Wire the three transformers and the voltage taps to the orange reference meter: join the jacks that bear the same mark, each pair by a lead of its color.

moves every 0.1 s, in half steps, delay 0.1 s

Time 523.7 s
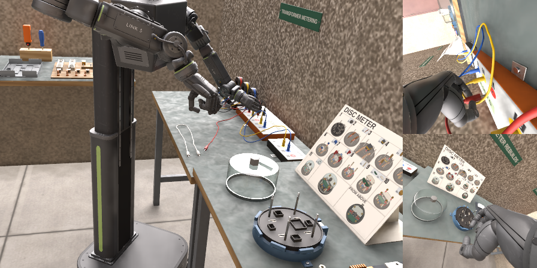C524 R512595495500600500598500481012t514522591i514557592m505537562r492534555l482533550e419526487 L588663696587548509483513598003t514474591i516455592m505462552r491464547l481465543e504583720

L495512496
L496510498
L497510501
L497510501
L498508499
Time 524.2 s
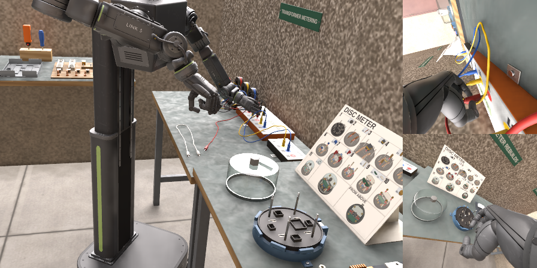C524 R512595494500600500598500481012t514522591i514557592m505537562r492534555l482533550e419526487 L588665696587548509483513598003t514474591i516455592m505462552r491464547l481465543e504585719

L500506500
L498504499
hold
hold
hold
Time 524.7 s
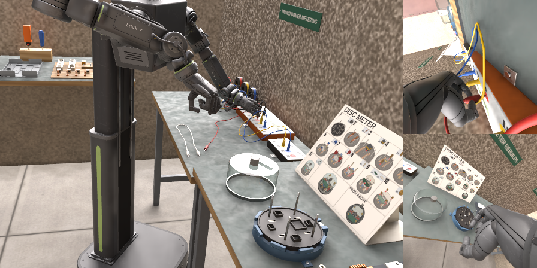C524 R512595494500600500598500481012t514522591i514557592m505537562r492534555l482533550e419526487 L588667696588548509483513598003t514474591i516455592m505462552r491464547l481465543e504586718

L499500502502500501500t502489495i502511493
L501502503t503484492i503514490
L501506503501500503500i503515489
L499510502497500503500t503482490i503516488
L499514502491500505500t503479488i504518486
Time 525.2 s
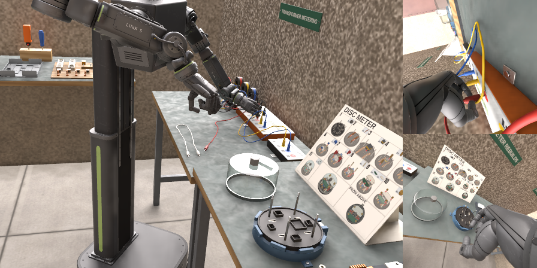C524 R512595494500600500598500481012t514522591i514557592m505537562r492534555l482533550e419526487 L588667696587548509483513598002t513474591i516456592m505462552r491464547l481465543e505586718

L501518503484500506500t505477486i505520483
L500524504478500510500t506475484i506522481
L500526504475500511500t507473481i506524478
L498526504t508471478i507525475
L498526504491500505500t509472479i507526475
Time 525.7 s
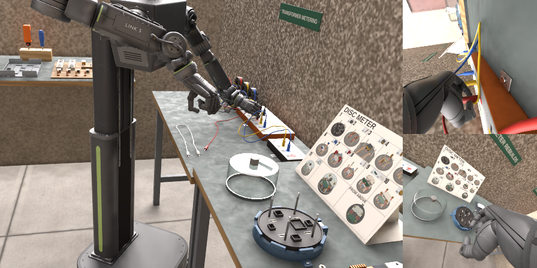C524 R511595494501600500598499481012t514522591i514557592m505537562r492534555l482533550e419526487 L589670696584554503482524595000t509471589i516455591m505462552r491464547l481465543e507589716

Lt511473481
L497518501502500501500
L499502502512500497500
L498492499524500491500
L498490499521500492500
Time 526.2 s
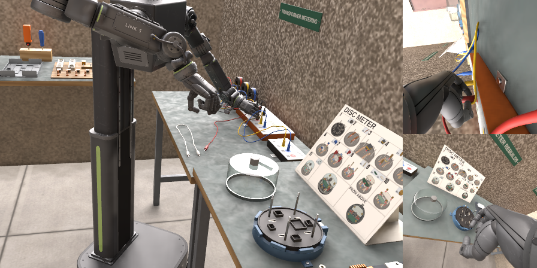C524 R512595494500600500598500481012t514522591i514557592m505537562r492534555l482533550e419526487 L588671696584554503482523596000t507470589i516455592m505462552r491464547l481465543e507591715

hold
Lt510473480i507527474
L498494499
hold
Lt509474481i507526476
L498494499t508477485i506524480
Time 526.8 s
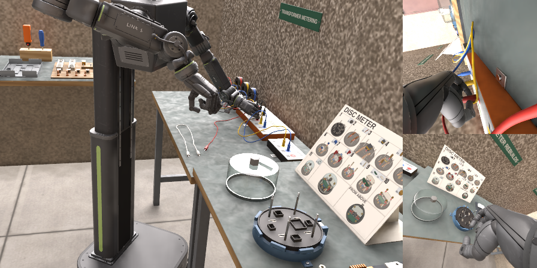C524 R512595495500600500598500481012t514522591i514557592m505537562r492534555l482533550e419526487 L588670696586551507482517597000t510471589i516455592m505462552r491464547l481465542e506589717

L498492499t507481489i504521485m500500499r500499499
L498490499t506485492i503517489l500499499
L498490499t505489495i502513492
L498490499t505491497i502510494
L498490499t503492497i501509495l501501501
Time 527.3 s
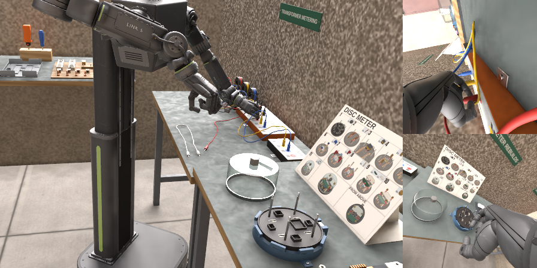C524 R512595495500600500598500481012t514522591i514557592m505537562r492534555l482533550e419526488 L588670696586551507482516597002t512473591i516455593m506462552r491463546l481464542e506588717

Lt503493497m500500501r500500501
Lt502493497i502507496r500501501
Li500507496m500500502r500501502l501501501
Lt501493498m500501502l500501502
Lt501494498i500506496m500501503r500501502
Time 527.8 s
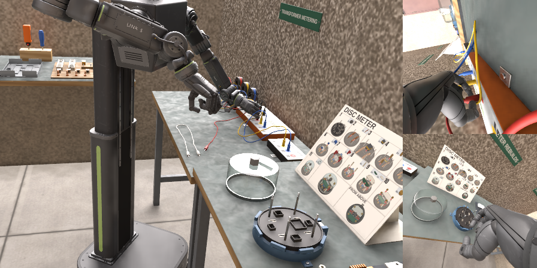C524 R512595495500600500598500481012t514522591i514557592m505537562r492534555l482533550e419526487 L589669696586551507482516597003t514474591i516455593m505462553r492464548l482465543e506588717

Li501506496r500501502l500500502
L496496500
L485492500t500496498i500502497m500500503r500500502e501484507
L470484497t500500498i500494498m500502503r500501504l501501502
L453464496t500502499i499489499m500500506r500500503l500501502
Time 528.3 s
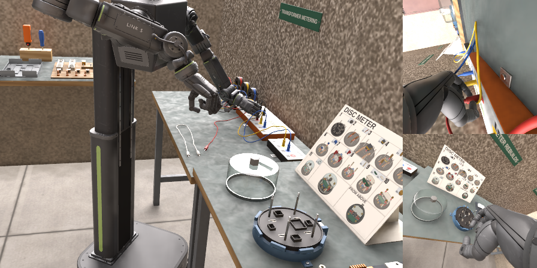C524 R512595495500600500598500481012t514522591i514557592m505537562r492534555l482533550e419526487 L588668696586551507482517597004t515475592i515454593m506463557r492465550l482466545e506587718

L442444493t500503499i499489499r500500503
L437434480499494511500i499493500r500500502l500500501
L435438459496488523500l500500501
L441460442496482533500r500500501l500500501
L447482434493480539500r500500501l500500501
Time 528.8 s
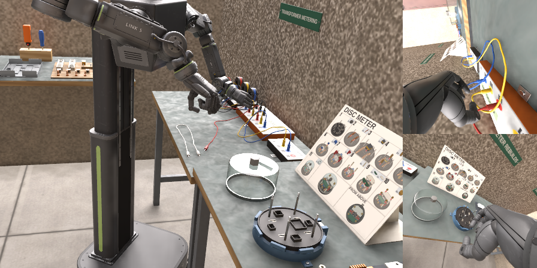C524 R512595495500600500598500481012t514522591i514557592m505537562r492534555l482533550e419526487 L575657692581557511476516596012t514477590i514443591m506463562r492466554l482467548e507569724

L451498434491478540500l500500501
L452504436488478541500l501501502
L453506439486478540500l501500501
L454508442486476540500
L455508440484476539500
